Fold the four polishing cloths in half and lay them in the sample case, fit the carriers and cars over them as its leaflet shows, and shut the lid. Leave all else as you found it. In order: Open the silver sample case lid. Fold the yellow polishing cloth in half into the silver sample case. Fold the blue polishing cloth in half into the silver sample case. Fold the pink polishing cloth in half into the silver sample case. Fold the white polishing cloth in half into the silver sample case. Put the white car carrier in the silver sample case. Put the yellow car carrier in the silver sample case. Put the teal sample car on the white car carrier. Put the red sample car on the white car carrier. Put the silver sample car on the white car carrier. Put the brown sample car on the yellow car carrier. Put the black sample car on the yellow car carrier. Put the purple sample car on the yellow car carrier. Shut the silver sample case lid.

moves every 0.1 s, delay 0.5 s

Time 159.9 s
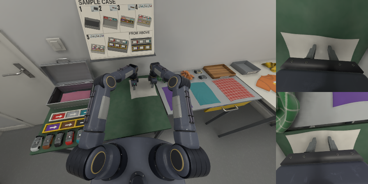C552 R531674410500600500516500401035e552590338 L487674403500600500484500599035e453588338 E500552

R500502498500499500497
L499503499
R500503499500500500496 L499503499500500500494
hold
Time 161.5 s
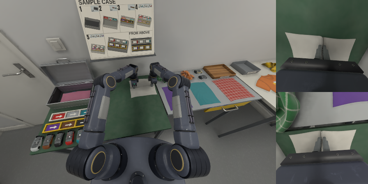C552 R531674410500600501516500401002e552590338 L487674403500600500484500599002e453588337 E500552

hold
L499502499
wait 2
R500502498501500500500 L500502499501500501500
R500501498502500501500 L500501498503500501500
R500499497504500501500 L500498497505500501500
R500496494506500501500 L500495495506500501500
R501491491508500501500 L501491492507500501500
R502485489510500502500 L502487490509500502500
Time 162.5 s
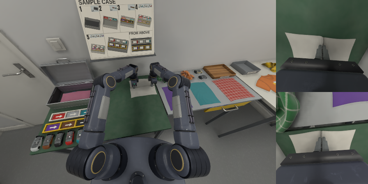C552 R531674410500600501516501401002e552590338 L487674403500600500484500599002e453587337 E500552

R502481485511500502500 L502483486510500502500
R503479481511500502500 L503480482511500501500
R503477479509500502500 L502478480510500501500
R503477479507500501500 L503478480508500502500
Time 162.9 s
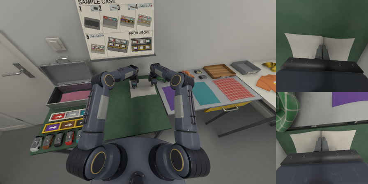C553 R532673408499600508516508402002e556581334 L487673401499600508484492598002e451579334 E500552

R503477479505501501500 L503478481506501501500
R504476479504501500500 L503477481504501501500
R504475479503501500500 L503475481503501501500
R503475479503501501500 L503475481503501501500
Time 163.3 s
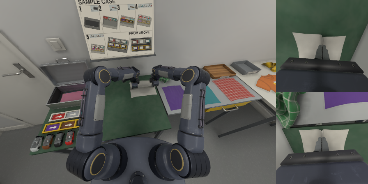C552 R533665402496597524515524404002e562565325 L488665395497597523484477596002e452564326 E500552

R503475480501501500500 L503476481
R503475480500502500500 L503475481500501500500
R502475479499502500500 L502475482499502500500
R501475479498502500500 L501475482499502500500
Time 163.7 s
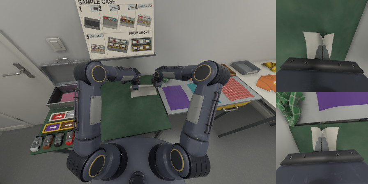C552 R534655393495595531514532406002e565553315 L489656387495595531486468594002e452553317 E500552

R500475479498502499500 L500475482499502500500
R500475479498502499500 L501474482498503500500
R500476478498502500500 L500475481498503500500
R500478477497503500500 L499476480497503500500
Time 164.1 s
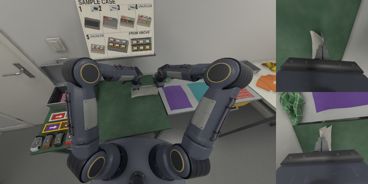C552 R536644384496594533511533406002e567545304 L491645379495594533488467593002e449546309 E500552

R498479478497503500500 L498478481497503500500
R496481480498502500500 L496481483497502500500
R496485483498502500500 L496485486498502500500
R497489486498502500500 L496488488498502500500
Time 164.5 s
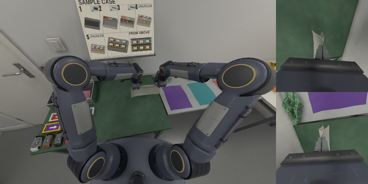C552 R536633376497595531509531405002e569539294 L491634372497595531491469595002e445541302 E500552

R497493491 L497492492
R498495494 L499495495
L500498497
R500499499500501500500
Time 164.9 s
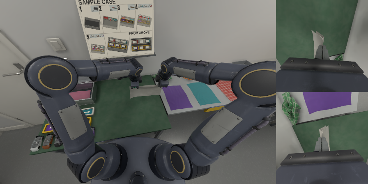C552 R535624367498596527505528404002e570536286 L490625364498596527495472596002e440537296 E500552

L499499499
hold
hold
hold
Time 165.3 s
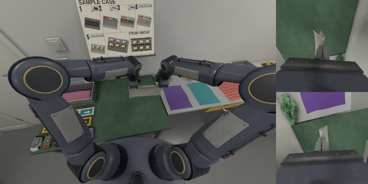C552 R534622363499597526504526404002e570535284 L489622361498597526496474596002e439536294 E500552

hold
hold
hold
hold
